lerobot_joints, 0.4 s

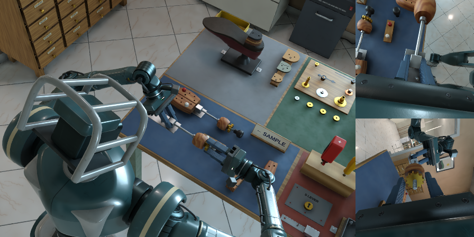R joints 47 73 -69 103 -6 58 164, 404 -186 176, 6 100 -1, 6 1 100, 46. L joints 61 23 -53 108 -98 87 -19, 412 -26 176, -3 -57 -82, -100 5 0, 22. Torso joints 412. Base. Camera -263 -386 1308, 51 25 -82, 54 -84 8
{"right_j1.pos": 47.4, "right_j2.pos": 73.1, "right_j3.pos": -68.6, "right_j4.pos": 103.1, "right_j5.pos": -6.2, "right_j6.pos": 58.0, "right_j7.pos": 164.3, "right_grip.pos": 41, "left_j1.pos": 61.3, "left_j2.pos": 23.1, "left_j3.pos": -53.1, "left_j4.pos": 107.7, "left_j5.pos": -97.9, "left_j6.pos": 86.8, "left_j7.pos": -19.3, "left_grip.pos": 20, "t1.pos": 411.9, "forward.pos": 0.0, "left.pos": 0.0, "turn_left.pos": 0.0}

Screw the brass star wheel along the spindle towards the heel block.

{"right_j1.pos": 42.6, "right_j2.pos": 72.9, "right_j3.pos": -62.9, "right_j4.pos": 103.2, "right_j5.pos": -8.0, "right_j6.pos": 58.3, "right_j7.pos": 134.8, "right_grip.pos": 41, "left_j1.pos": 61.2, "left_j2.pos": 23.2, "left_j3.pos": -52.8, "left_j4.pos": 107.9, "left_j5.pos": -97.8, "left_j6.pos": 86.6, "left_j7.pos": -19.3, "left_grip.pos": 0, "t1.pos": 412.0, "forward.pos": 0.1, "left.pos": 0.2, "turn_left.pos": 0.0}
